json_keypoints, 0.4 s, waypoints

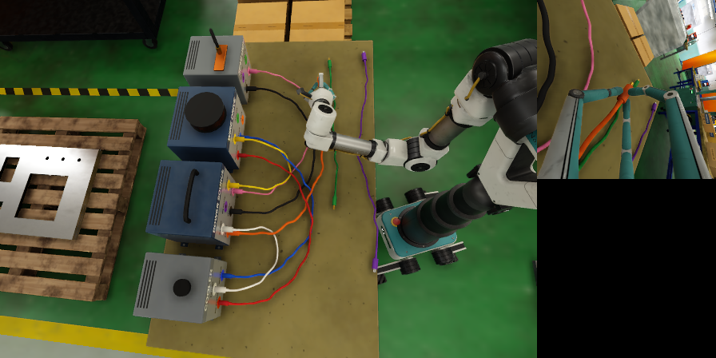R 308 -585 75, -28 -80 -53, -91 3 42, 13, tips 0 -14 198, 8 5 197, -13 8 199. Base. Camera 580 96 1089, 2 -34 -94, -96 27 -12
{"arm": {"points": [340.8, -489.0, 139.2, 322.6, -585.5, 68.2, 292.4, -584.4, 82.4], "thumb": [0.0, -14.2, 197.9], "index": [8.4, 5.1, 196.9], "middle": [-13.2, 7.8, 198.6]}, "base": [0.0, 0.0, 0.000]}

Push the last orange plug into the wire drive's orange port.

{"arm": {"points": [366.6, -469.5, 140.2, 373.5, -567.7, 70.8, 356.2, -573.1, 79.6], "thumb": [-1.0, -5.4, 195.0], "index": [9.5, 5.0, 198.0], "middle": [-3.1, -4.4, 193.5]}, "base": [0.1, -0.4, 0.000]}
